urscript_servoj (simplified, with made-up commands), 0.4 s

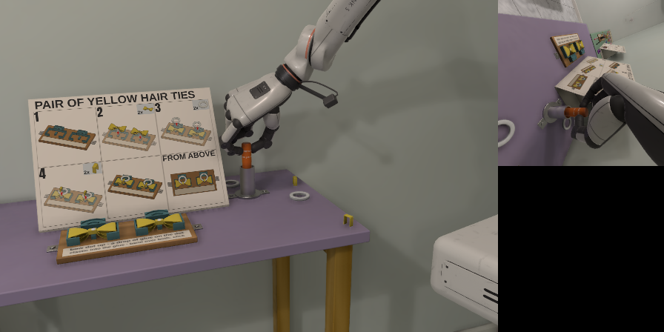R joints 1 36 94 54 43 -156, 763 106 104, 48 -7 -87, 11 99 -2, 7, tips 25 45 154, 25 84 157, 9 64 89, -14 61 79, -31 60 72. Torso joints 527. Base. Camera -153 652 393, 82 -50 -29, -53 -85 -3
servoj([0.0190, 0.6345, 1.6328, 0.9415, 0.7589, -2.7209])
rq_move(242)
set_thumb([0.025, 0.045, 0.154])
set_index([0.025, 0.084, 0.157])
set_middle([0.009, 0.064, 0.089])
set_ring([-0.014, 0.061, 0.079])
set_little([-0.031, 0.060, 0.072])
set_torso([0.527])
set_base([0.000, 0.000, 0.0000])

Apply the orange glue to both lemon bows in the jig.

servoj([0.0193, 0.6349, 1.6331, 0.9439, 0.7594, -2.7227])
rq_move(233)
set_thumb([0.025, 0.042, 0.154])
set_index([0.025, 0.086, 0.157])
set_ring([-0.015, 0.061, 0.079])
set_little([-0.031, 0.059, 0.073])
set_base([0.000, 0.000, -0.0001])
